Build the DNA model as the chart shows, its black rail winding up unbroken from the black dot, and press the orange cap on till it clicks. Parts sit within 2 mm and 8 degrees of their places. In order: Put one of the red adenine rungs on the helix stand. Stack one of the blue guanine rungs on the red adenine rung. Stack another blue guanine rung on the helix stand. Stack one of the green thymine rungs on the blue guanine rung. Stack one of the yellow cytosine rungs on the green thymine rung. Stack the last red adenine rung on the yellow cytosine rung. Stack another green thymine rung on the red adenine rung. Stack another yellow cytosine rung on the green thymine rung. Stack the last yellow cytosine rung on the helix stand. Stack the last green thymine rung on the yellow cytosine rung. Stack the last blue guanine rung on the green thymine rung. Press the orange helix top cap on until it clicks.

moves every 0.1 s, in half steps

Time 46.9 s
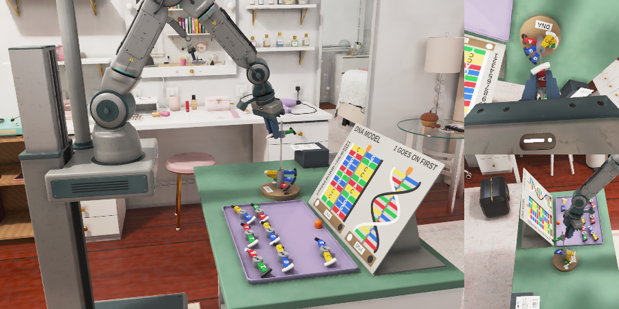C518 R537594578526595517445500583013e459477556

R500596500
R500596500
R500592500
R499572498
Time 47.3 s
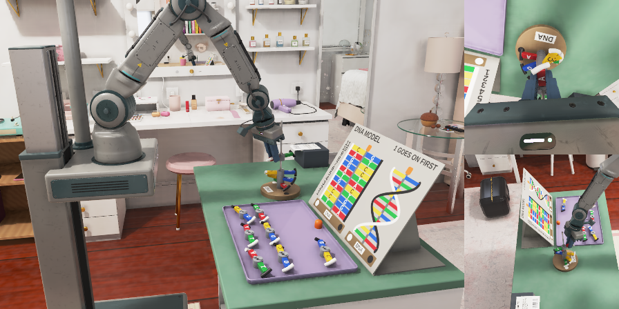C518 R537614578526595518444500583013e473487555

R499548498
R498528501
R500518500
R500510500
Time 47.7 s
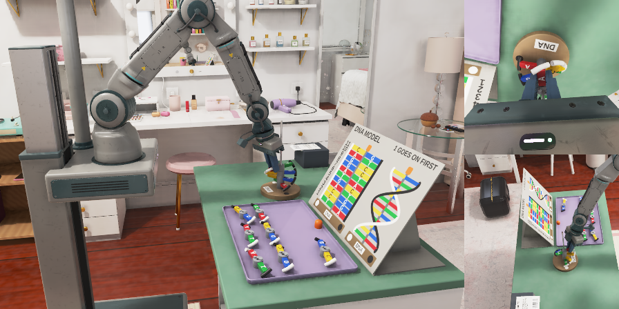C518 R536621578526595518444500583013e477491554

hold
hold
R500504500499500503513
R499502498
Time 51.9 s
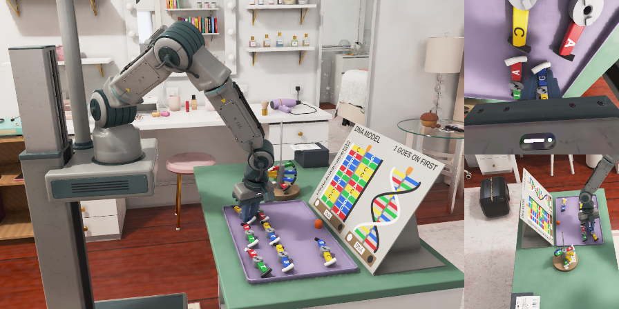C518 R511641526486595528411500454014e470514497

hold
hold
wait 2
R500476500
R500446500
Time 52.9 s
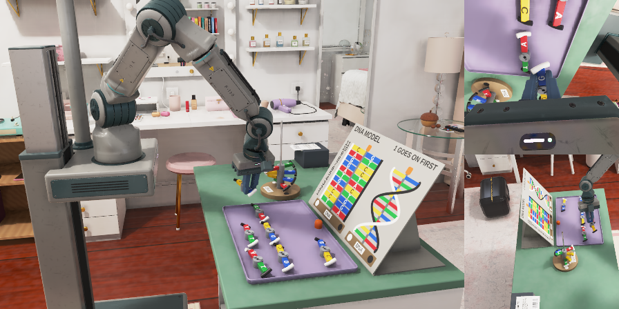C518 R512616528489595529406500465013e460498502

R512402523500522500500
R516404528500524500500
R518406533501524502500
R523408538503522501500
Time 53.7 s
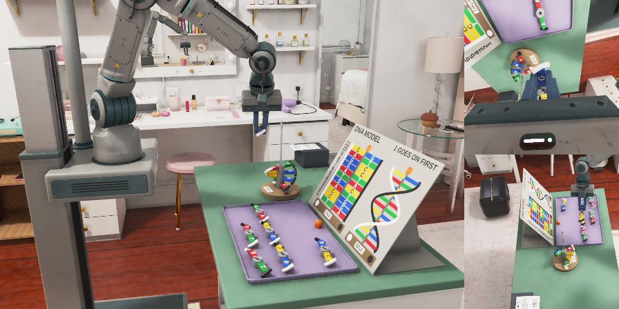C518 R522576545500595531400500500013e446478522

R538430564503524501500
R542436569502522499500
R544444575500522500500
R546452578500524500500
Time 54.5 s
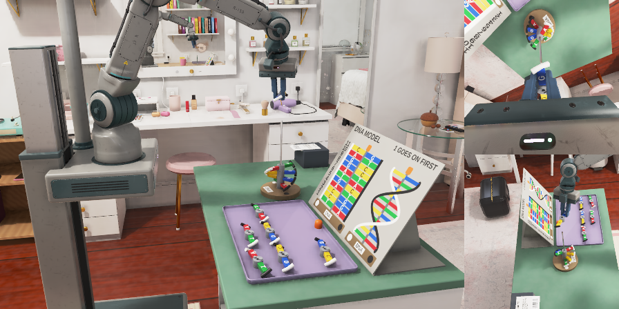C518 R540559574510595529406500533013e452476538

R511502521
hold
hold
hold
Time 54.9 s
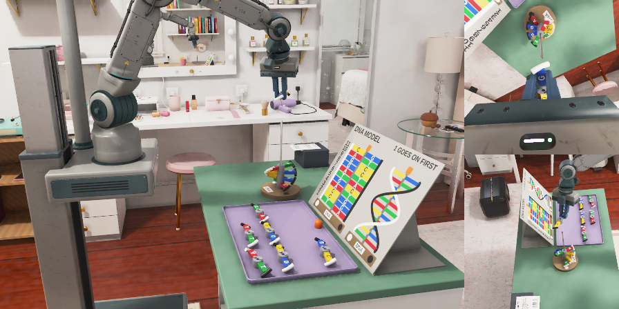C518 R541559576510595529406500535013e453476539

R497532499
R496562495
R497576497
R499570498
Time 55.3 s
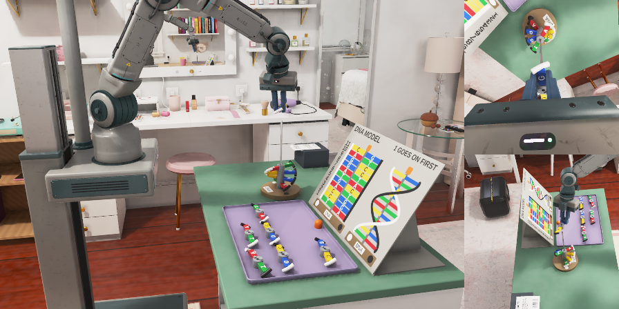C518 R540571576510595529406499534013e456478537

R500554500
R499538498
R499526498
R500520500
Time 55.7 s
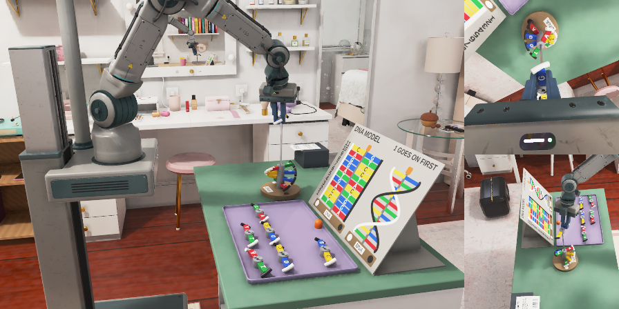C518 R540578575510595529406500535013e460480536

R501512502
hold
hold
R500542500
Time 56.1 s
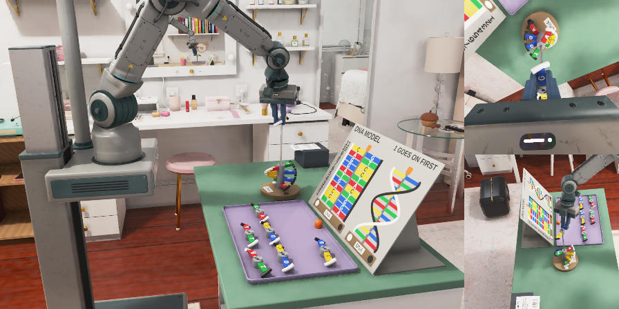C518 R540580575511595529406500535013e461481536

R499584498
R500602500
R500600500
R499598498
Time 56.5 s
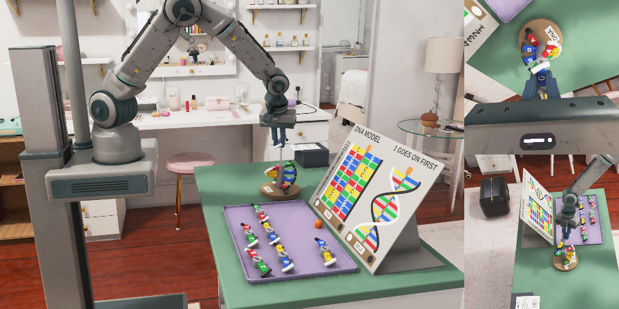C518 R540601575510595529406499534013e470488534

R499594498
R500572500
R499548498
R498528501
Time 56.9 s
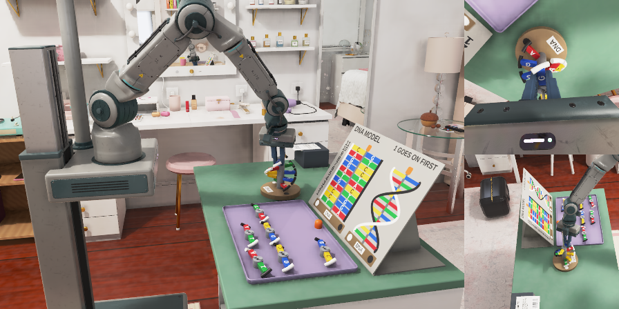C518 R540615575510595529406500534013e478496533

R500518500
hold
hold
hold
R497504499500502500513
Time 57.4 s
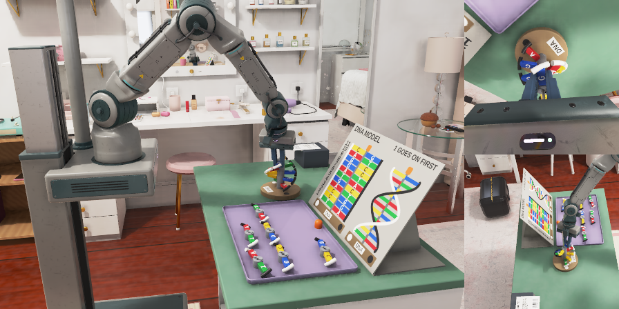C518 R540616575511595529406500534013e479497533

R497502499
R500500500
hold
hold
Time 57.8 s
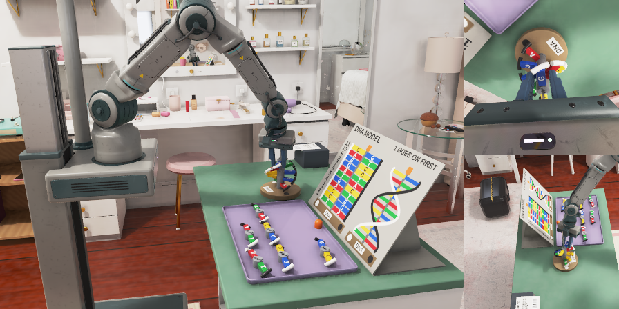C518 R540616575511595529406500535026e479497533

hold
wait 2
R499474498
R498446494500498500500
R488430470500494500500
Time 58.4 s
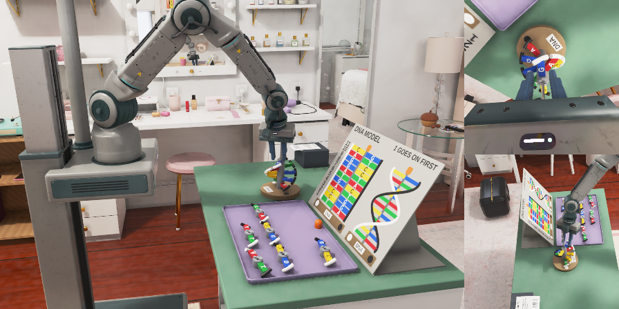C518 R539608574511595529406500534026e475493532

R479434444500490500500
R472460418500486500500
R469490405500484500500
R469516400500484500500
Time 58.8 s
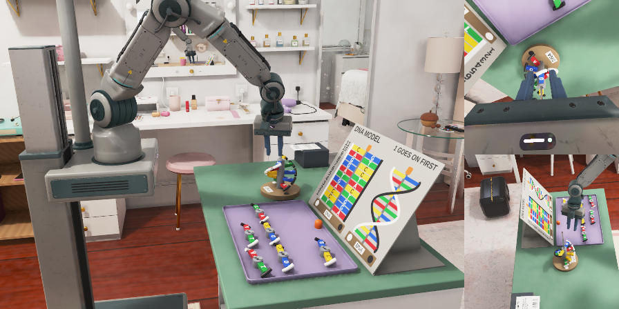C518 R533601556508595530403500524026e465488523

R467528401501484502500
R468536403500484500500
R471542404500484500500
R471546404498484501500
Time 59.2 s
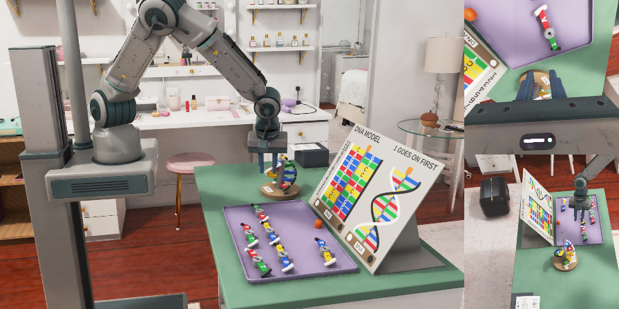C518 R526609535504595531401500512026e460493509

R471546404498484501500
R469546405500484500500
R469546405500484500500
R471544404500484500500
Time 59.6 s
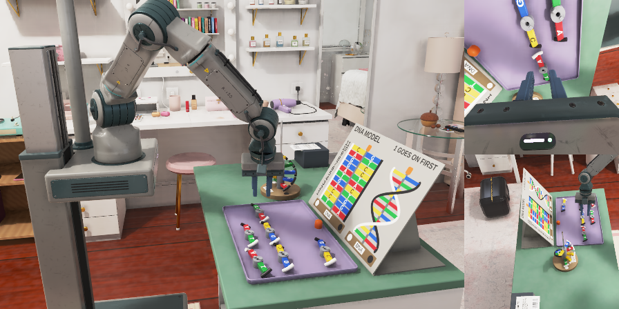C518 R519618514500595532400500500026e457500497

R469542407500484500500
R472538412498484501500
R476534421498484501500
R481526439500486500500
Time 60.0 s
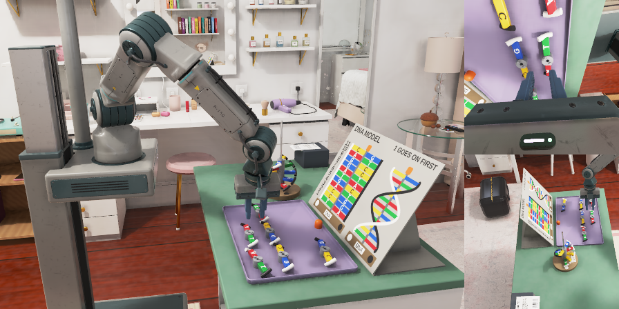C518 R513626496496595531401500488026e453509487

R484518457500490500500
R493510477
hold
hold
hold
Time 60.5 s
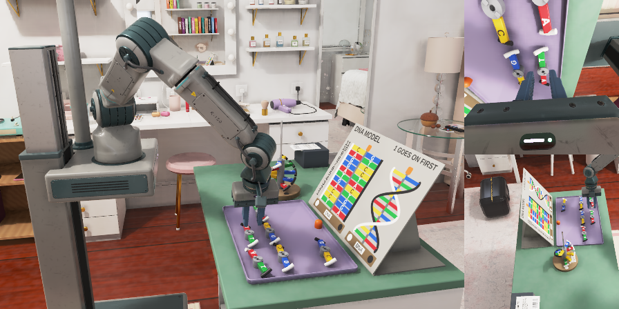C518 R512627492495595531401500485026e452512485

R498528505499498498500
R498556510
R499560507
R499546503
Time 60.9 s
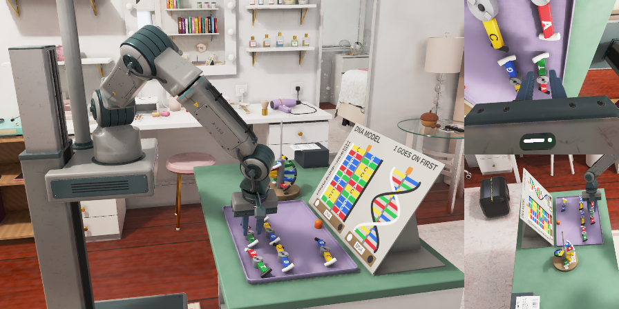C518 R511636493495595531401500484026e454517483

R500534500
R500524500
R500514500
R500506500
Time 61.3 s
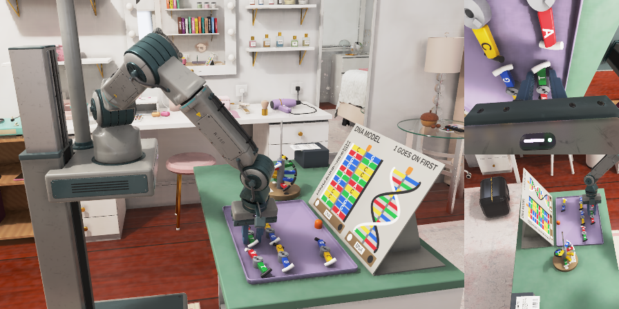C518 R511641493495595531401500484026e456520482

hold
R500502500500500500474
hold
hold
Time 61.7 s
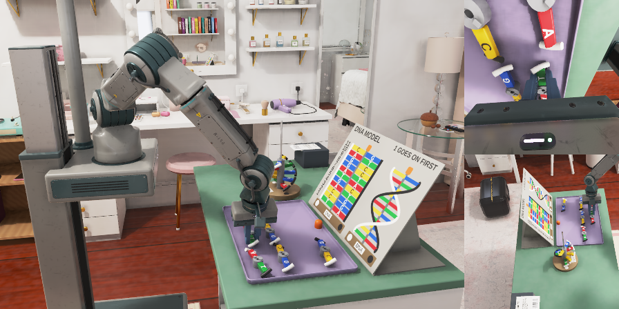C518 R511641493495595531401500484013e456520482

hold
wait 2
R500474500
R500444500
R500420506
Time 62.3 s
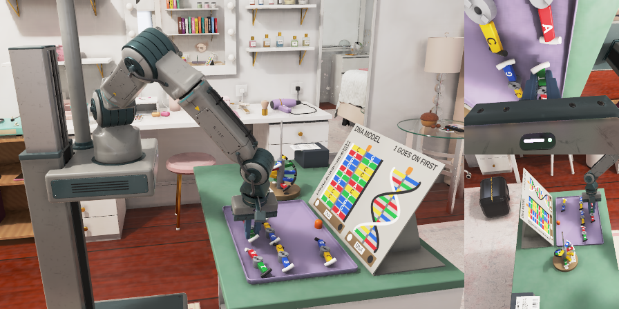C518 R511635493496595531401501484013e454516483

R503406512501498502500
R508400518
R509400527501496502500
R511404537
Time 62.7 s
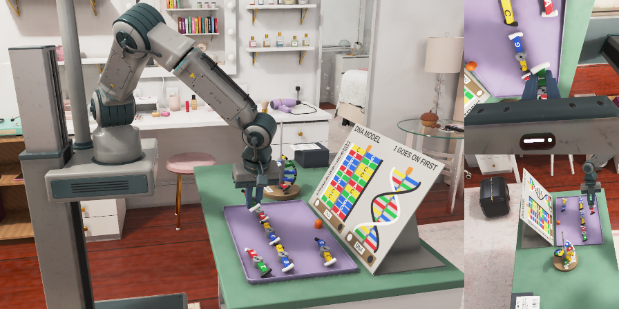C518 R513614497495595530402500482013e449502490

R516408543500498500500
R519412551500498500500
R521416556
R524422563503496501500
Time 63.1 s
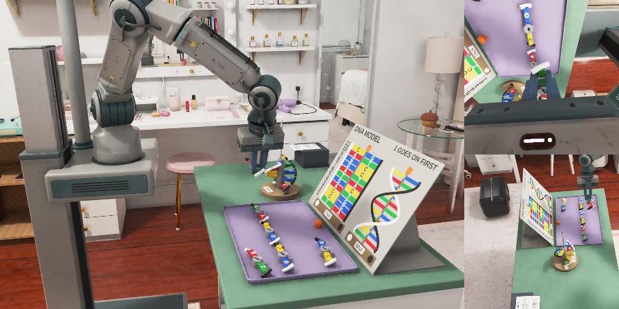C518 R517594507494595530402500481013e446491500

R526426567
R528430571500496500500
R530434576
R531440580500498500500
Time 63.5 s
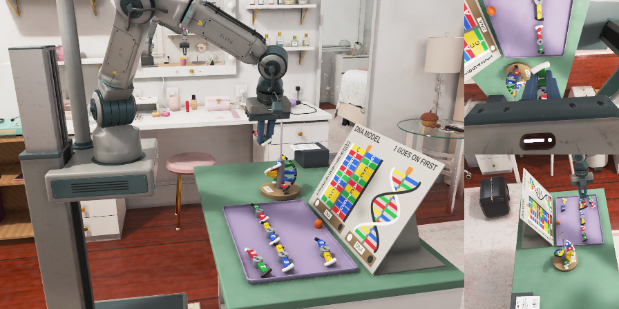C518 R522580521493595530402500478013e447485509

R532444582
R531450585500498500500
R533454588502496499500
R536460591e529500527
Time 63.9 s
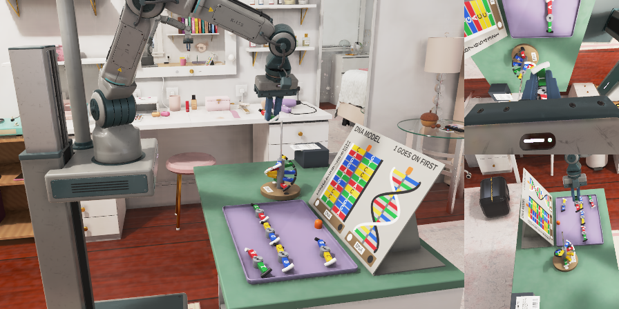C518 R530566541493595530403500477013e451482518

R536466591500498500500
R537474593500498500500
R538480595500496500500
R535488589
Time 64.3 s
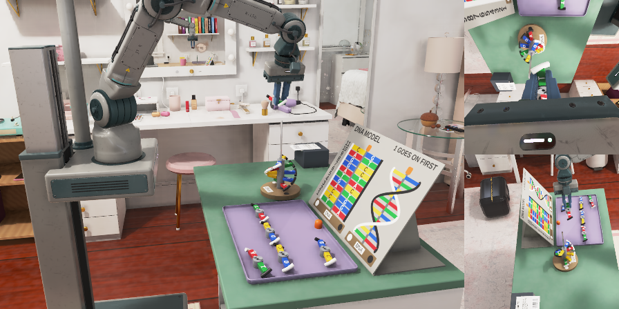C518 R538560561492595530403500475013e460484525

R531494580502498499500
R524498562502498499500
R516502543
R509502522
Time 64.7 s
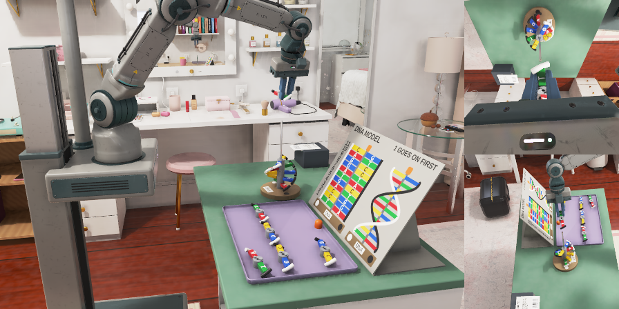C518 R544559574491595530404500473013e467487530

hold
hold
hold
R498534496
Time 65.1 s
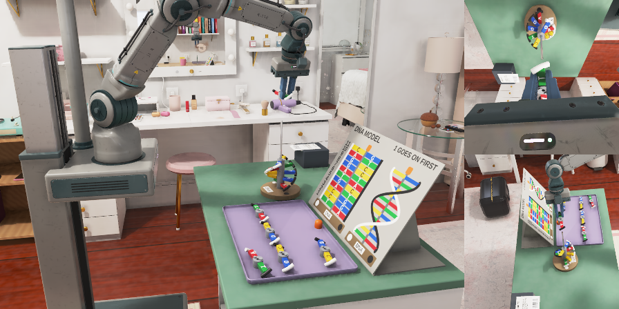C518 R544559576492595530404500473013e467487530

R498564494
R498576494
R499568498
R500554500
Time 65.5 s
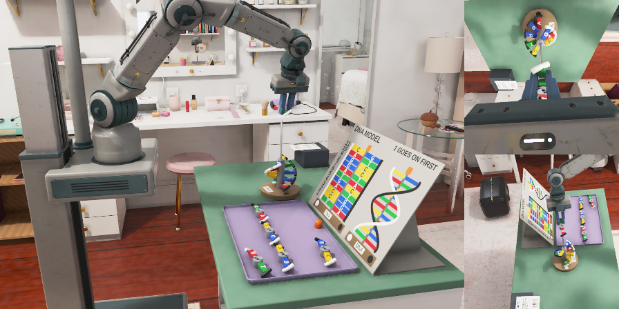C518 R544571575491595530404500473013e470490528

R500538500
R498528501
R500520500
R500512500
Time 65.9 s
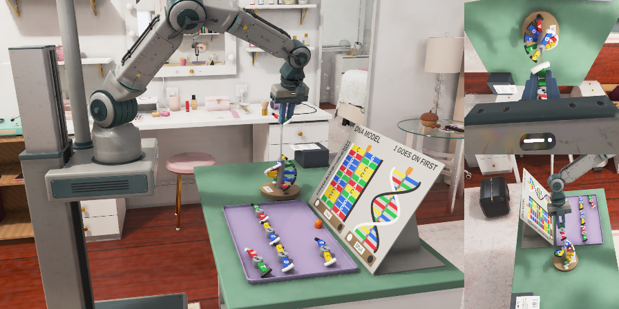C518 R544579575492595530404500473013e472492528

hold
hold
hold
R500524500
